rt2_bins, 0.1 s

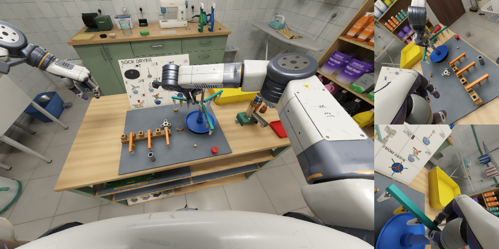R 608 -55 185, -5 -34 -94, 93 -35 8, 0, tips 15 36 124, 16 56 126, 6 45 63, -10 43 56, -22 42 51. L 536 364 282, 1 0 -100, -17 99 0, 14, tips 15 -26 124, 15 -68 126, 6 -43 74, -10 -40 66, -21 -39 59. Camera 126 -3 597, 63 -2 -78, -4 -100 0

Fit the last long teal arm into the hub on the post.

0 128 128 128 128 128 128 255 127 122 129 127 133 129 128 128 128 128 128 128 128 128 128 128 128 128 128 128 128 218 128 128 128 128 128 128 128 128 128 128 128 128 128 128 128
